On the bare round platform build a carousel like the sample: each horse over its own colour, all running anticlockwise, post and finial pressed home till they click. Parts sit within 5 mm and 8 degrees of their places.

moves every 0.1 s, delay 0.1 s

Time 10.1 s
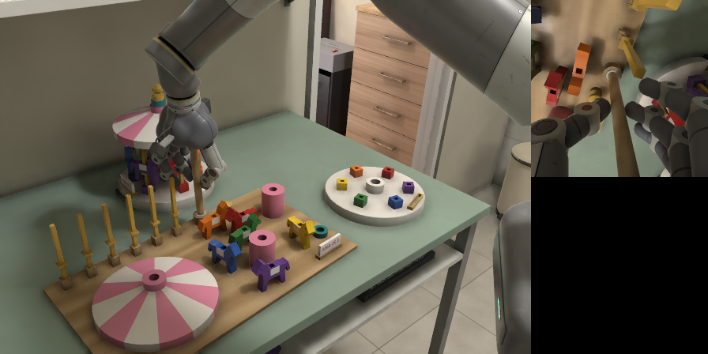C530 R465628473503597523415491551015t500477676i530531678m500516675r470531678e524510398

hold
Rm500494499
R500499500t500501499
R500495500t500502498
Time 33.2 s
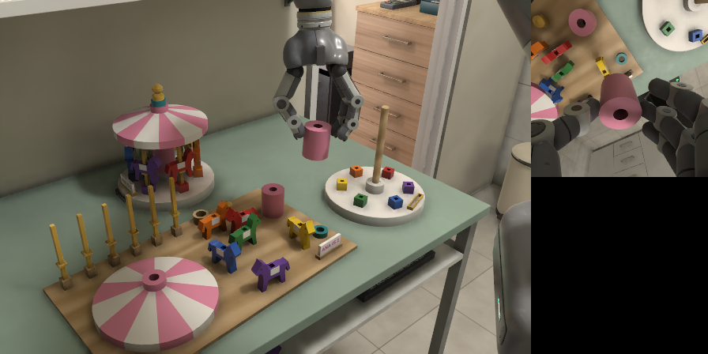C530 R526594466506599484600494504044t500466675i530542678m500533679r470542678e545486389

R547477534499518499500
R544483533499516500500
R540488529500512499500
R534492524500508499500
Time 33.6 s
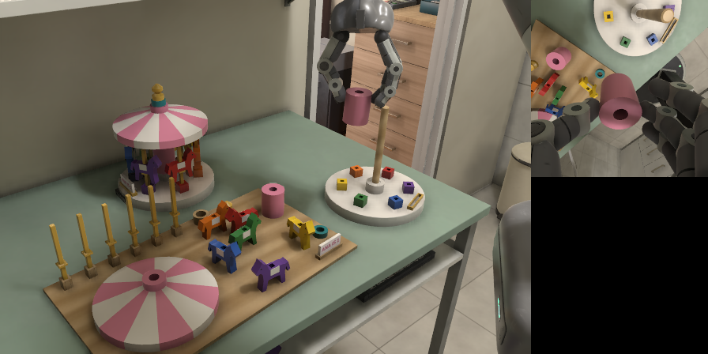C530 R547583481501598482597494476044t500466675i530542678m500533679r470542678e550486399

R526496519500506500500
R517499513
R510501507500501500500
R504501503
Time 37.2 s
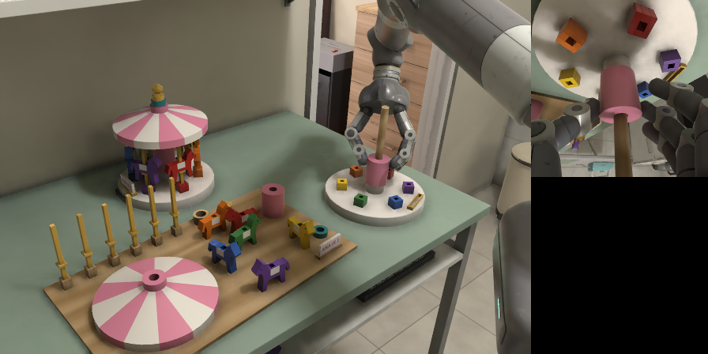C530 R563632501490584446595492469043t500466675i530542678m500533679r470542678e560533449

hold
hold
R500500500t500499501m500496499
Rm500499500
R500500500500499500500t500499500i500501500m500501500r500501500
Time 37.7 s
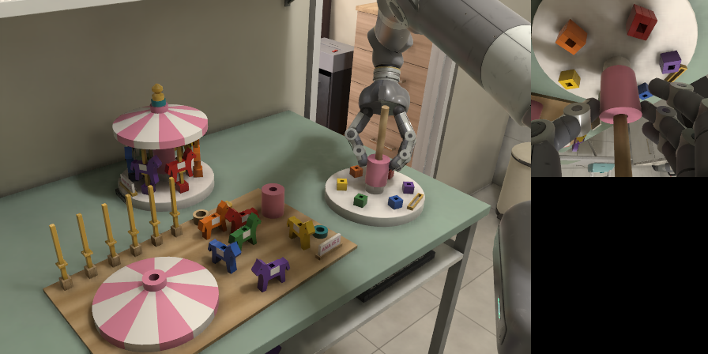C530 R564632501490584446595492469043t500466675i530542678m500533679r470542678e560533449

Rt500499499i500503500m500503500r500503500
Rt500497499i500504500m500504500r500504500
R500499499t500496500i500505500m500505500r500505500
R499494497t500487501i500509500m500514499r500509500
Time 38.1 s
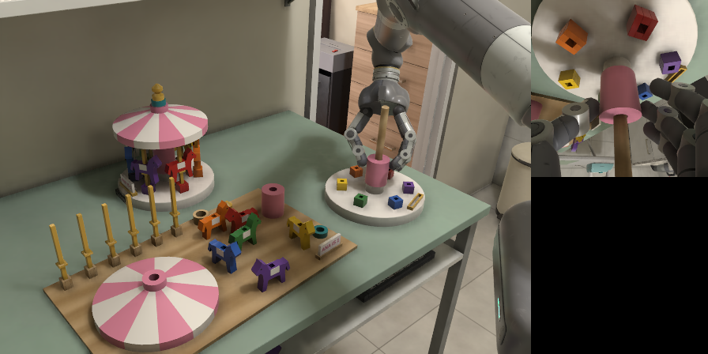C530 R564632501490584446595492470047t500464675i530544678m500535679r470544678e560533449

R498487494500501500500i500506500m500512499r500505500
R497480491t500490501i500501500r500501500
R496476489i500497500r500497500
R496475488
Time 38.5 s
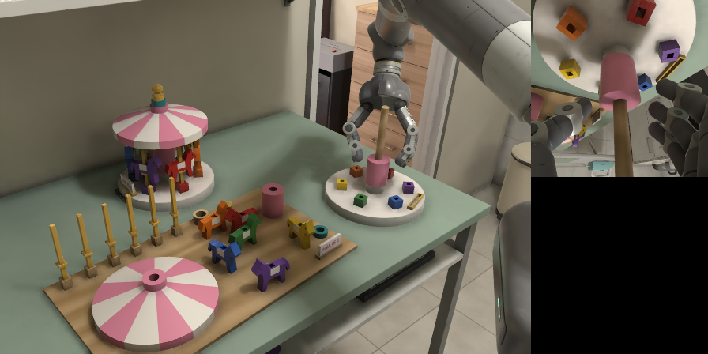C530 R563627499490584447595492469071t500453676i530551678m500547678r470550678e558528447

R495475487m500499500
R495474487m500499500
R496474488
R496474488
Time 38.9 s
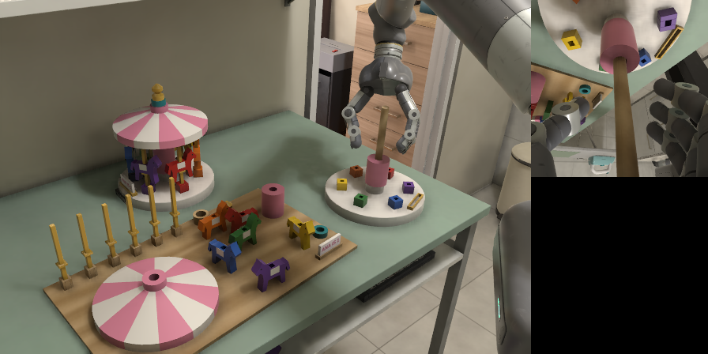C530 R561615493490584447595492469073t500451676i530548678m500548678r470548678e557518440

R496475488
R495479488500499500500
R494484488502498501500
R488487480505494504500
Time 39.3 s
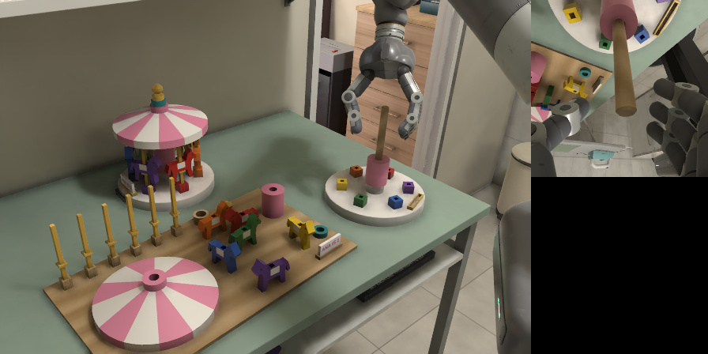C530 R559605488490584447595492469073t500451676i530548678m500548678r470548678e556509434

R481490471510490507500e489467460
R477498465516486508500e490461448
R476507463519483509500e498460443
R479514466520481508500
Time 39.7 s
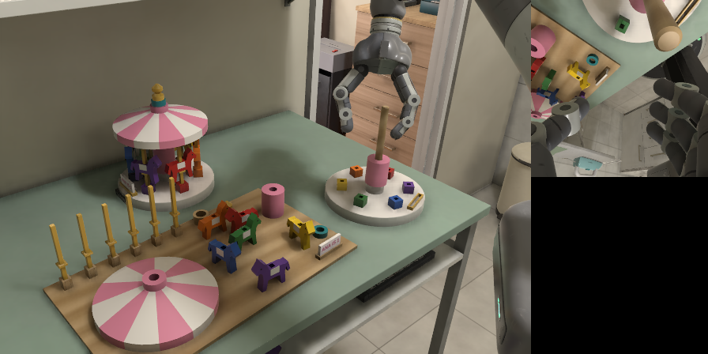C530 R551601477488591459598505483073t500451676i530548678m500548678r470548678e553495417

R483518470521480507500
R484521473522479506500
R485523475522479504500
R485525477522480503500e511485470
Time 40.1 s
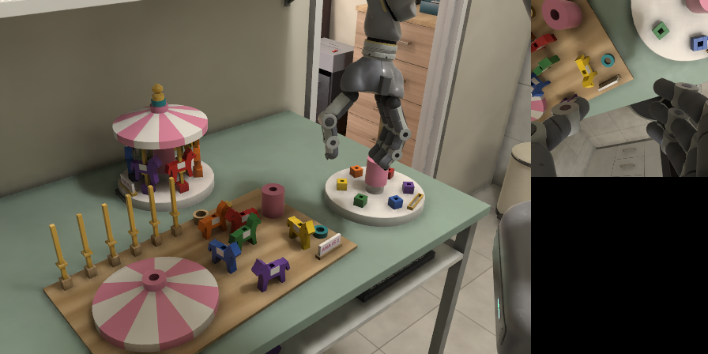C530 R543610463485598486597517518073t500451676i530548678m500548678r470548678e557481395

R486527478521481502500e502491474
R489525482518484500500e496497482
R491523486515487499500
R492522488513488499500
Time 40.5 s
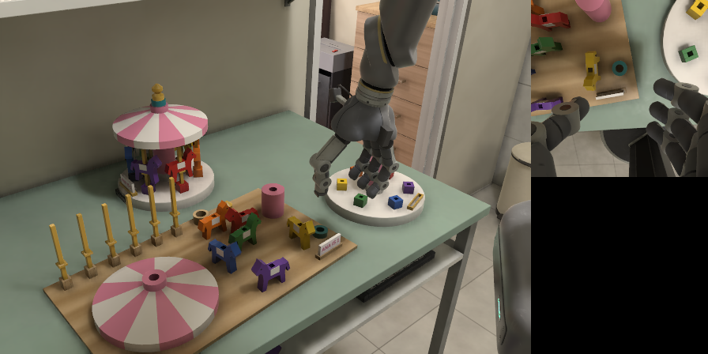C530 R537621454483598511587510549073t500451676i530548678m500548678r470548678e559477385

R495518491510491499500
R497511494506496499500
R498507496503498500500
R497506498502498500500
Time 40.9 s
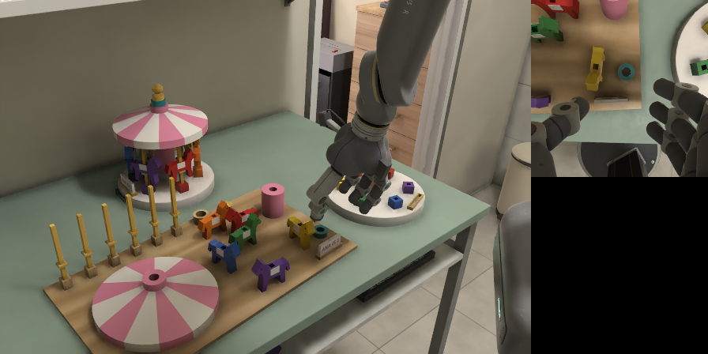C530 R534629450482596523579500561073t500451676i530548678m500548678r470548678e561477387

R498506498502498500500
R498507495502498500500
R499508494501498499500e492503500
R499507496502498500500
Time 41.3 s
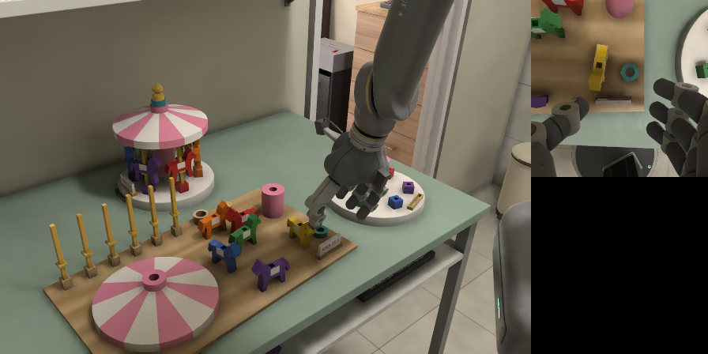C530 R533632448482595526577497563073t500451676i530548678m500548678r470548678e564477392

R495506497503497500500
R497507498503498500500
R499505500503499500500
hold
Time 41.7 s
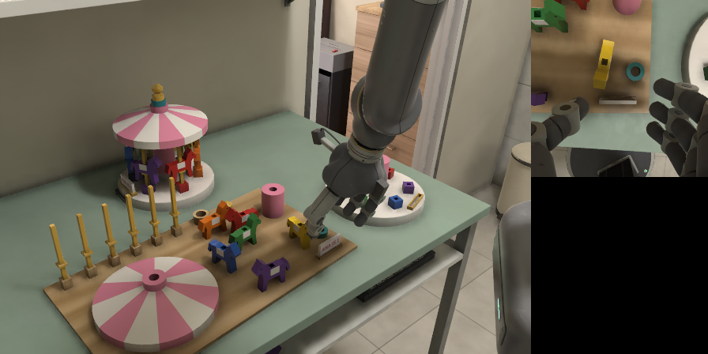C530 R532635447481594528575495566073t500451676i530548678m500548678r470548678e553480387

hold
hold
R500502500
R500508500
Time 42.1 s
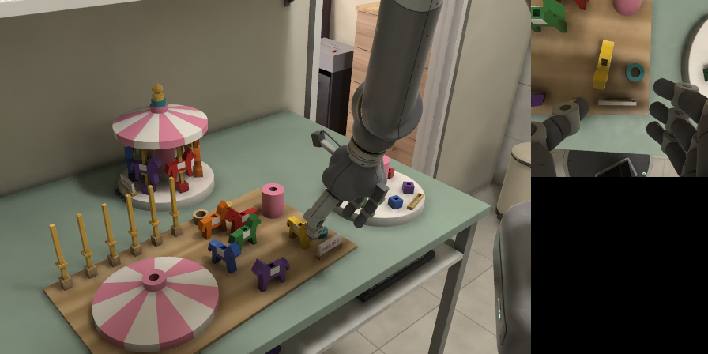C530 R532635447481594530575494566073t500451676i530548678m500548678r470548678e550481385

R500514500
R500521500
R500524500e470524505
R500519500e478519505
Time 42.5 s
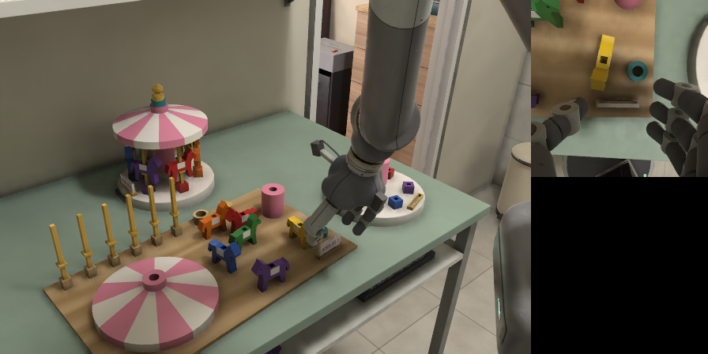C530 R532642447481594529575494566073t500451676i530548678m500548678r470548678e541487384

R501512501e485513501
R500505500e493507500
Re498502500
hold
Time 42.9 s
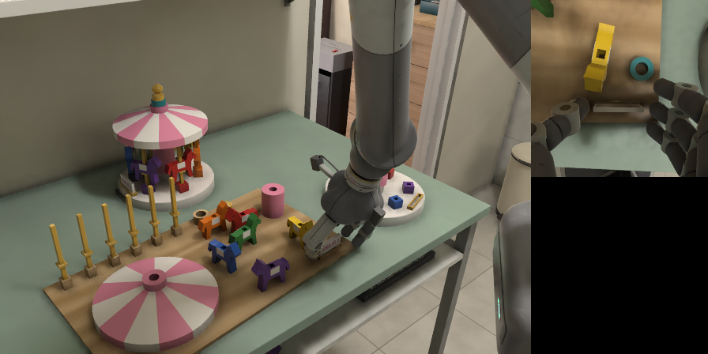C530 R532648447481594530575494566073t500451676i530548678m500548678r470548678e534493386

hold
Rt500508500m500492500
Rm500493500
Rm500493500
Rt500504500m500493500
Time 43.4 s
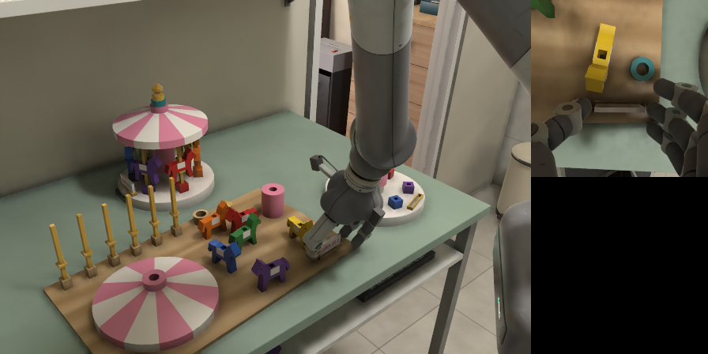C530 R532647447481594530575494566064t500455676i530548678m500543678r470548678e534493386

Rm500493500
Rm500493500
Rt500503499m500493499
Rt500505499m500493499
Rt500506499
Rt500507498
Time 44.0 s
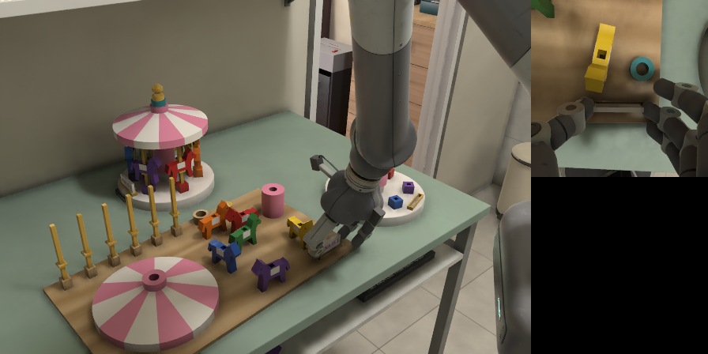C530 R532647447481594530575494566056t500458676i530548678m500538679r470548678e534493386

Rt500508498
Rt500508498
hold
hold
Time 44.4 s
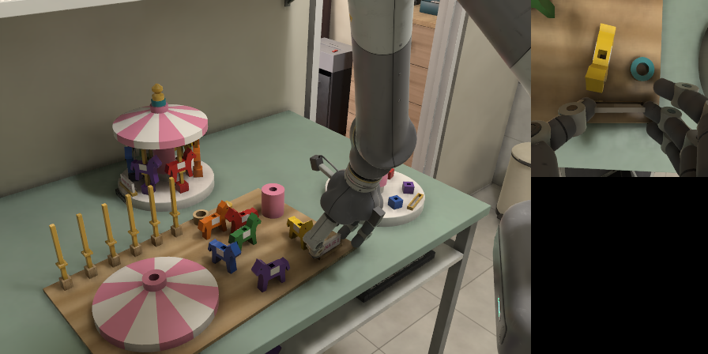C530 R532647447481594530575494566055t500460675i530548678m500539679r470548678e534493386

R500499500
R500494500
R501489500
R501482500
R501477500
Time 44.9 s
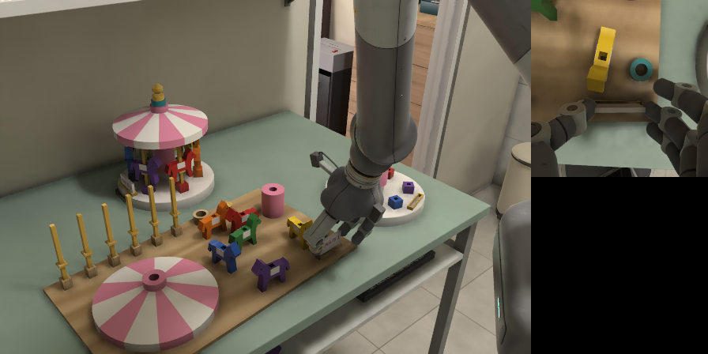C530 R532645447481594530575494566055t500460675i530548678m500539679r470548678e537491385

R504472501
R507470501499499500500e549472501
R511471503e551475503
R516477507500499500500e545482505
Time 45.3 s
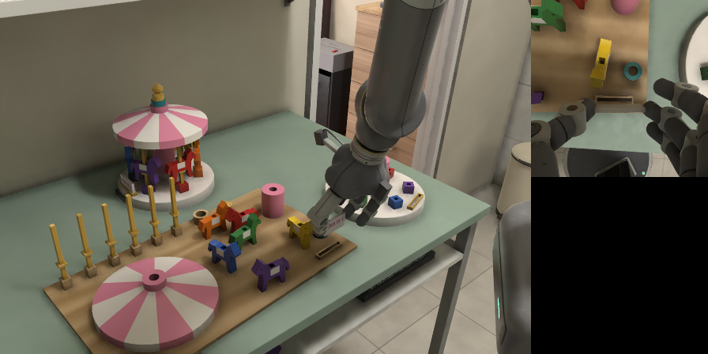C530 R534633447481594529574494566055t500460675i530548678m500539679r470548678e554479385

R520482510500498500500e531488501
R523485511500497500500e518493495
R533489519499496499500e512497501
R543494529499495499500e510500514
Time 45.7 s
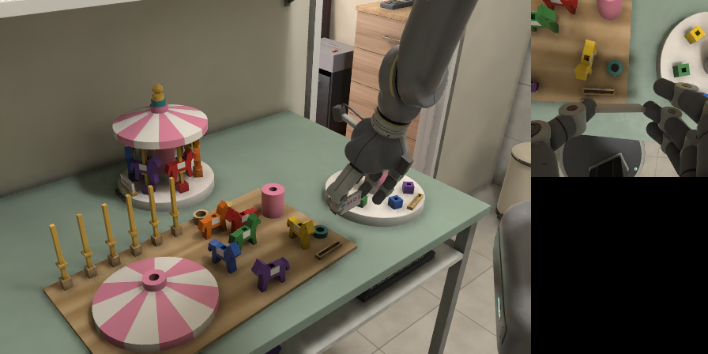C530 R542624451480594529573494569055t500460675i530548678m500539679r470548678e569473385

R548500537500494500500e505505526
R546506539500494500500
R543512538500494499500
R541516538500494499500
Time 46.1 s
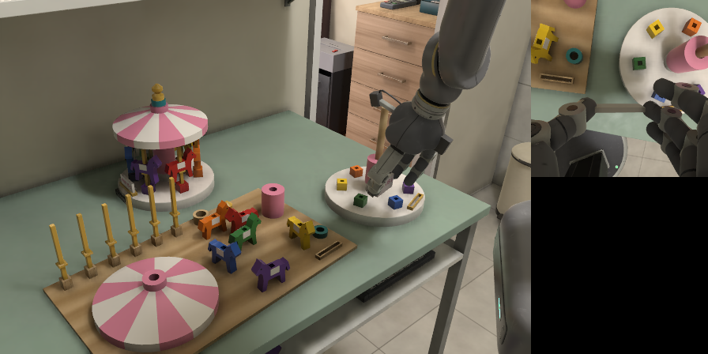C530 R562623466478594526566495575055t500460675i530548678m500539679r470548678e572475395

R537520535500495500500
R532523528501496500500
R524523520501498500500e510519535
R518520514501499500500
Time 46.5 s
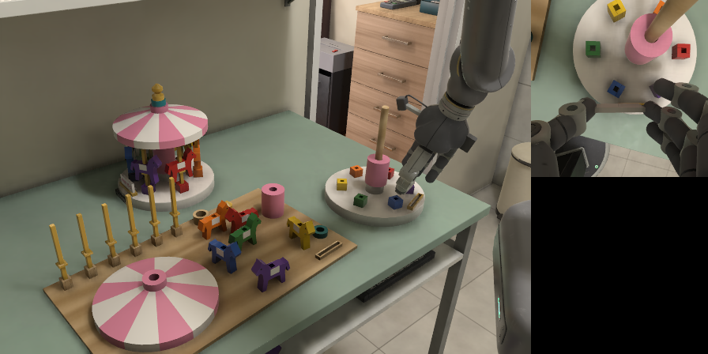C530 R578632481476594524560495580055t500460675i530548678m500539679r470548678e571485415

R512514508
R506509504
R502504501500500500500
hold
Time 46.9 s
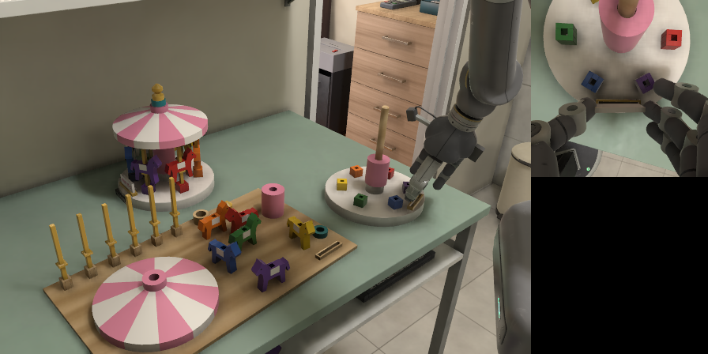C530 R584639486476594524559494581055t500460675i530548678m500539679r470548678e574490424

hold
hold
hold
R499502500501501499500
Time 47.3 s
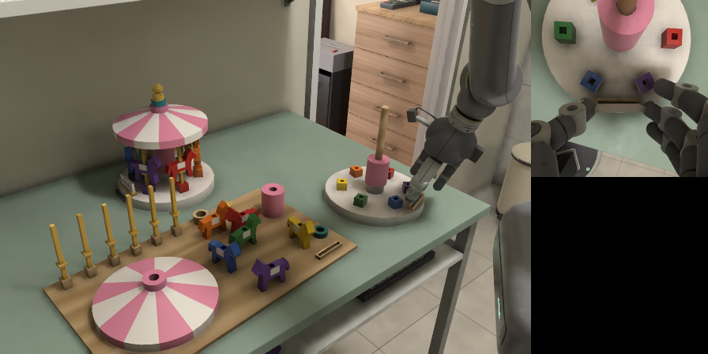C530 R584639486475594524559495581055t500460675i530548678m500539679r470548678e574490425

R499504500502501498500
R499506500
R500507500
R501507500
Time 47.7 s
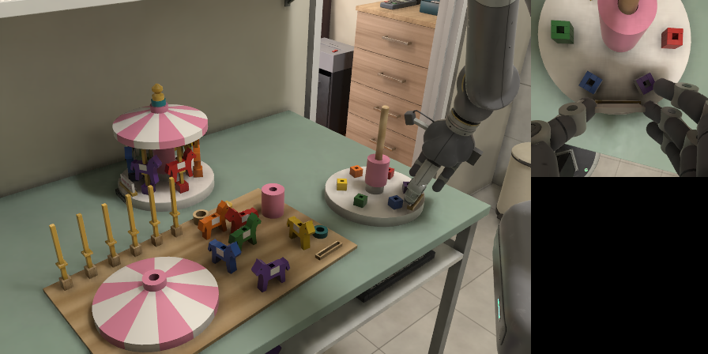C530 R584641486477594526559492580055t500460675i530548678m500539679r470548678e573491425

R500506499
R500504499
R500501500
hold
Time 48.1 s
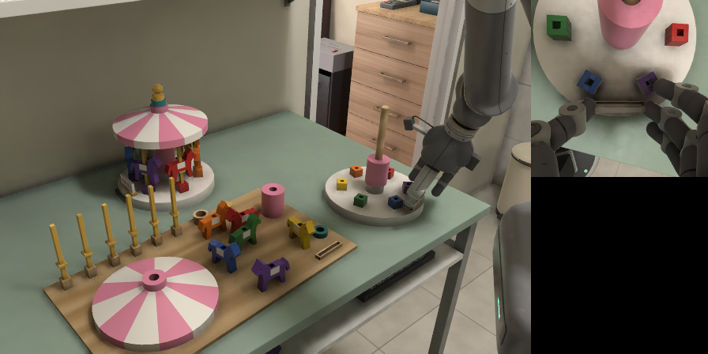C530 R584644486477594526559492580055t500460675i530548678m500539679r470548678e573493427

R500500500
Rt500499501m500494499
Rt500499500m500498500
Ri500501500m500501500r500501500
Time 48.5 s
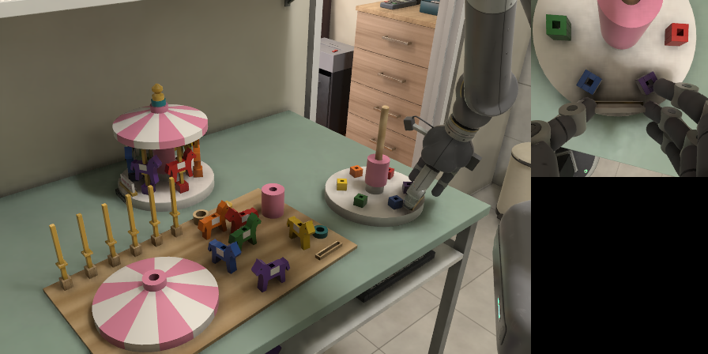C530 R584644486477594526559492580056t500460675i530548678m500539679r470548678e573493427

Rt500499499i500503500m500503500r500503500
R500500500501499500500t500498500i500504500m500504500r500504500
Rt500497500i500502500r500502500
R500499500500501500500t500495500i500499500m500504500r500499500
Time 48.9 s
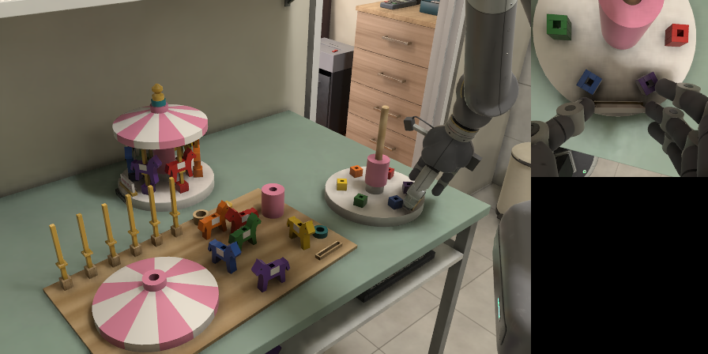C530 R584644486477594527559491581061t500458675i530551678m500542679r470550678e573493427

R500494500t500495500i500496500m500505499r500496500
R500487500i500495500m500503499r500496500
R500479499r500497500
R498475498
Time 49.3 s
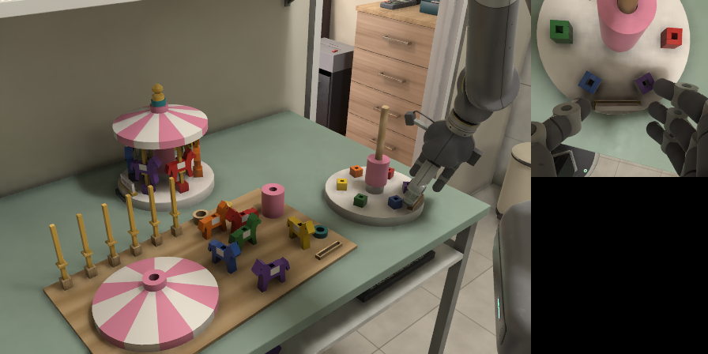C530 R584640486477594527559492580069t500453675i530547678m500546678r470547678e573491425

R491472494t500499501
R481472488500499499500
R466474481500495498500
R455477477501491497500
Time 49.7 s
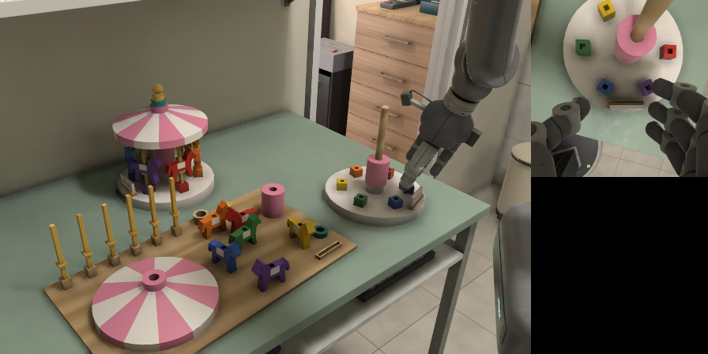C530 R578627482478594527558491581071t500452676i530546678m500546678r470547678e574482413

R449481476501488496500
R446484477502485495500
R444486480502483495500
R442486482502481494500
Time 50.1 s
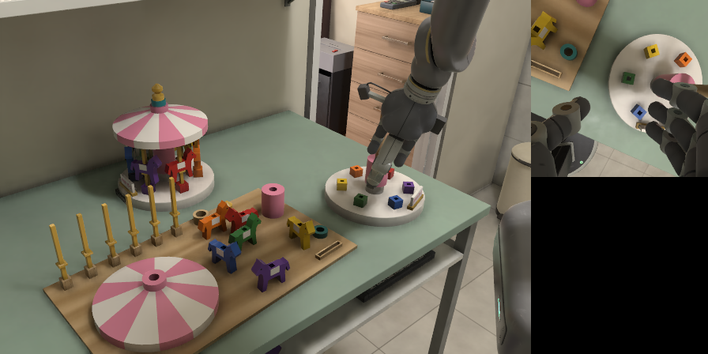C530 R555619471479594525540485591071t500452676i530546678m500546678r470547678e571475395

R442487484502479494500
R441489485503478494500
R440489487503477494500
R439490488502477494500
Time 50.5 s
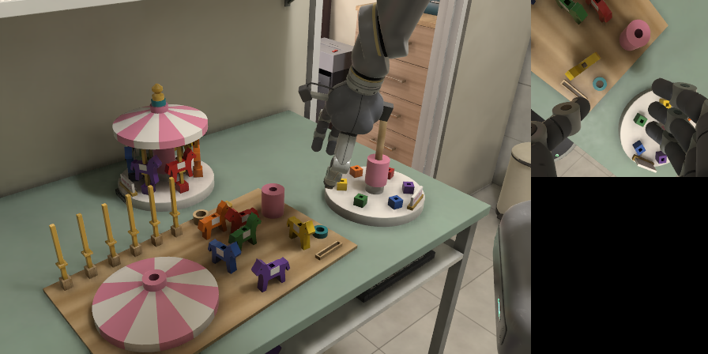C530 R529613464480595523507478597071t500452676i530546678m500546678r470547678e564475385

R439492491502477494500
R439493493503477494500
R439495494503478495500e470515494
R439496495502479495500
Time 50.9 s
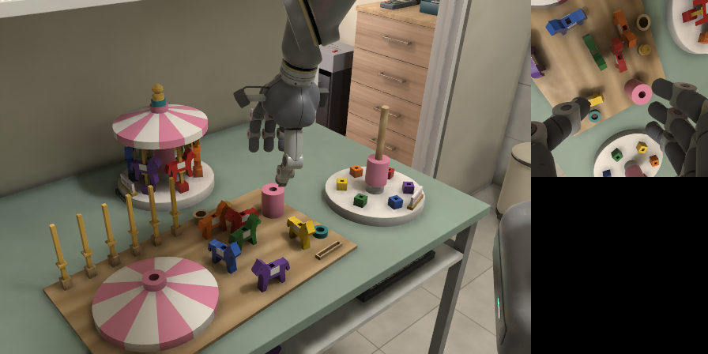C530 R502610460483597520470476592071t500452676i530546678m500546678r470547678e553479380

R439499497502481495500
R440501499501483496500
R445503500501485498500
R451505501501488499500
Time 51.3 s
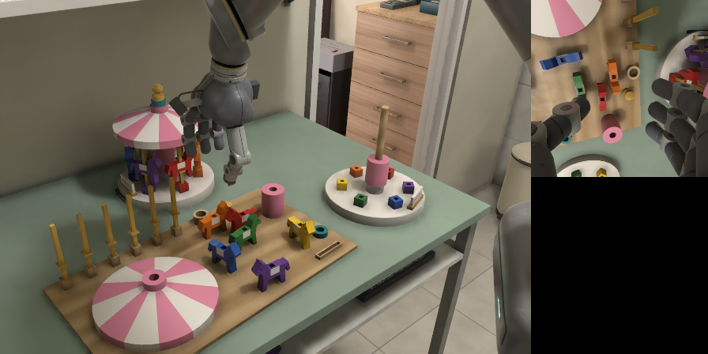C530 R474610458485597517443478579071t500452676i530546678m500546678r470547678e538488380

R460506501501492499500
R470506502501495500500
R481505502501497501500
R489503502500498501500
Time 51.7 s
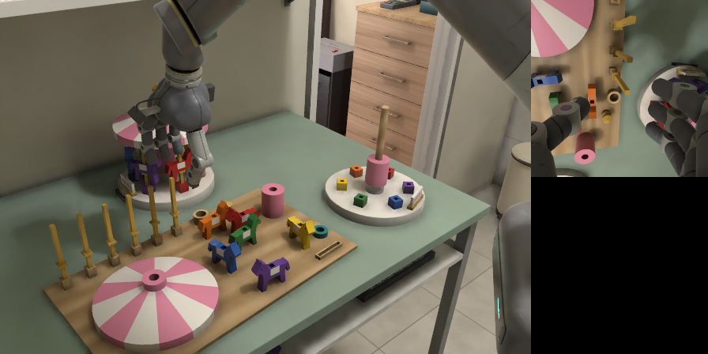C530 R458612459485598517434478572071t500452676i530546678m500546678r470547678e528498383

R495501501
R499501500
hold
hold
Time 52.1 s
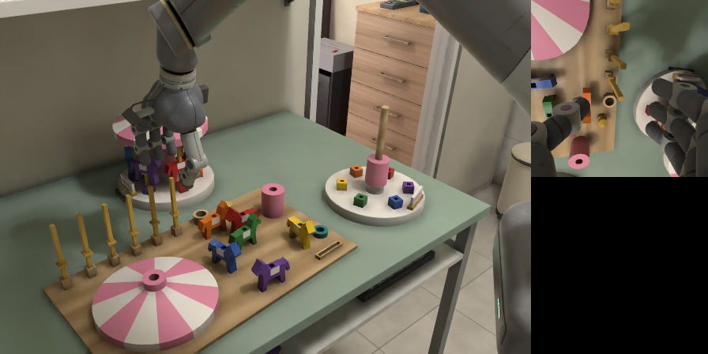C530 R456613459485598516433478571071t500452676i530546678m500546678r470547678e527500384

R500501500t500504500i500496500m500496500r500496500
R500503500t500512500i500488500m500488500r500488500
R501506500t500512500i500488500m500488500r500488500
R501510500t500503500i500499500m500499500r500499500
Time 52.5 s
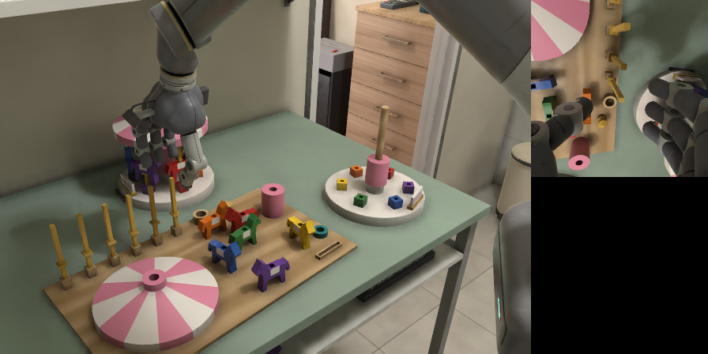C530 R456614459484597516433478571058t500458676i530540678m500540678r470540678e527500384

R501517500t500505499i500498500m500498500r500498500
R501523500t500504500i500496500m500496500r500496500
R500523500t500505499i500496499m500497499r500497499
R500520500t500509498i500495499m500495499r500495499
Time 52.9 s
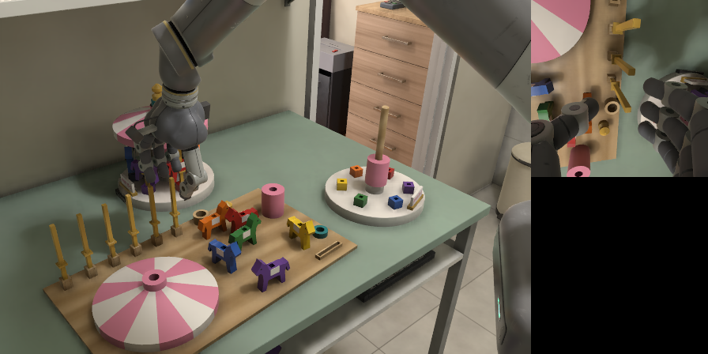C530 R456622459485598516433478571048t500464676i530535678m500535678r470535678e525503386

R500514500t500501500i500499500m500499500r500499500
R500509500t500505499i500497500m500497500r500497500
R500504500t500498501i500499501m500499501r500499501
hold
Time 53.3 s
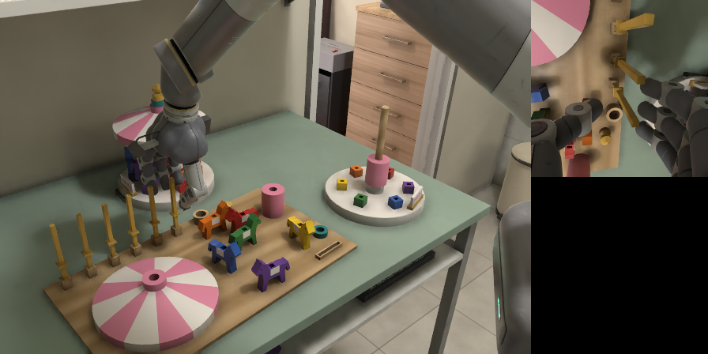C530 R456628459485597516433478571040t500468675i530532678m500532678r470533678e523506387

hold
hold
Rt500506501m500496501
Rt500509500
Rt500509500
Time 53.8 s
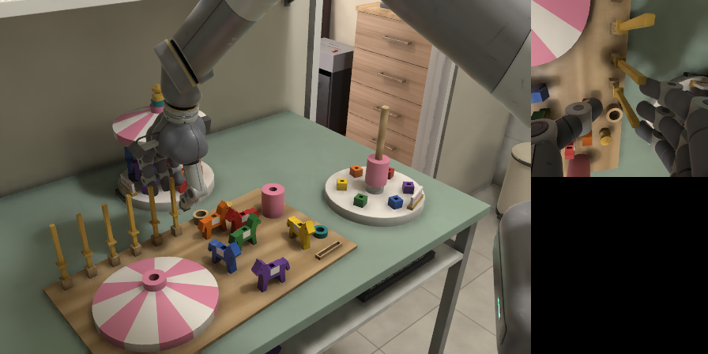C530 R456628459485597516433478571038t500469676i530532678m500530679r470532678e523506387

Rt500510499m500495501
Rt500510498m500495500
Rt500510499m500494500
Rt500510498m500494499
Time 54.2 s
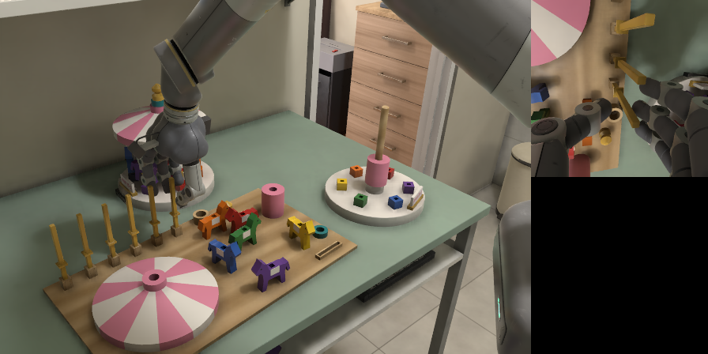C530 R456628459485597516433478571022t500480675i530532678m500525680r470532678e523506387

Rt500509498m500494499
Rt500510498m500494499
Rt500509498m500494499
Rm500495499
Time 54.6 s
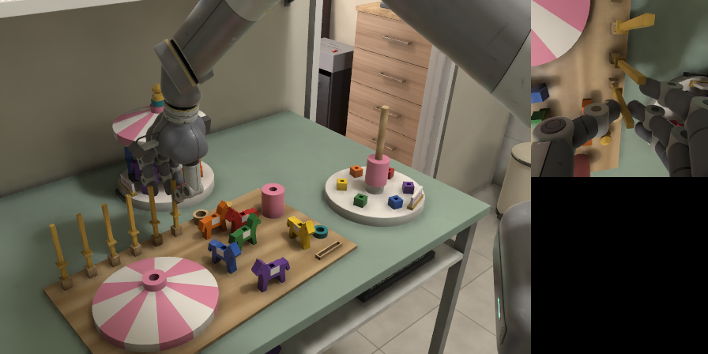C530 R456628459485597516433478571005t500490673i530532678m500519679r470532678e523506387

Rt500508498m500493499
Rt500510497m500493498
Rt500510496m500492497
R500498500t500510495
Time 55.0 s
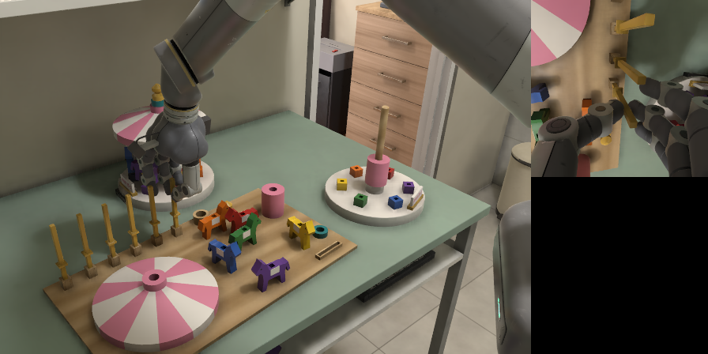C530 R456628459484597516433478571002t500494673i530532678m500520680r470532678e523506387

R500493500m500491497
R500488500t500507495
R501482500
R503477502
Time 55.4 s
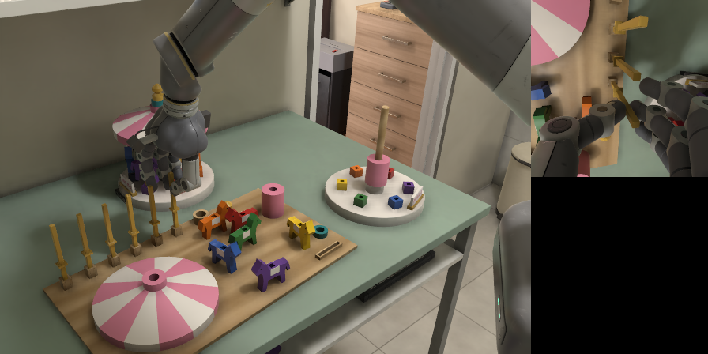C530 R456624459484597516433478571002t500496672i530532679m500522680r470532678e524505387

R511472509
R522470517500499499500e515484502
R534468525500498499500e521481506
R543469529500498500500e526478510
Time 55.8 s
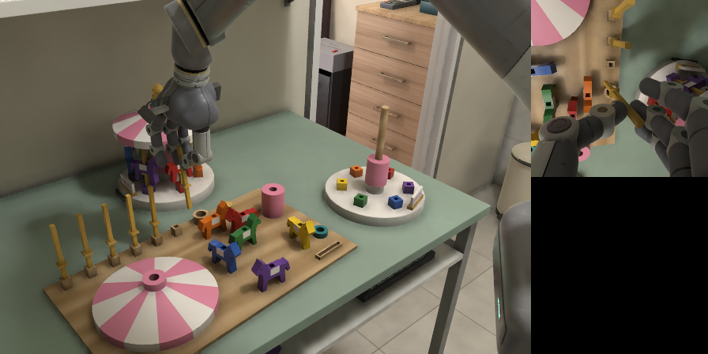C530 R463611464485597516432478570001t500497671i530532679m500522680r470532678e529498386

R548472530500498500500
R551475529499498500500
R553478527499498499500
R554479527500498499500
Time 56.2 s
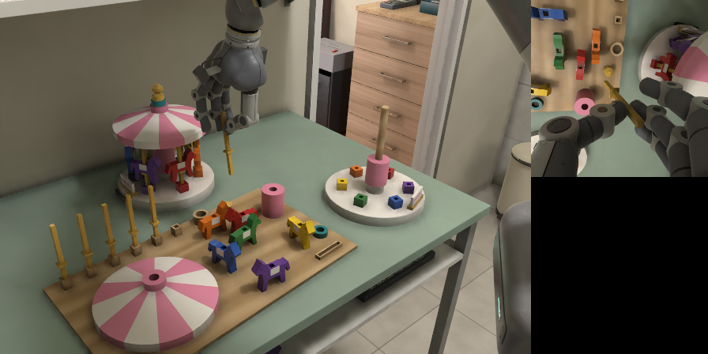C530 R485599477484597516430477568001t500497671i530532679m500522680r470532678e542489391

R555481526500497500500
R556483525500497500500
R557485524500497499500
R558487523500497499500
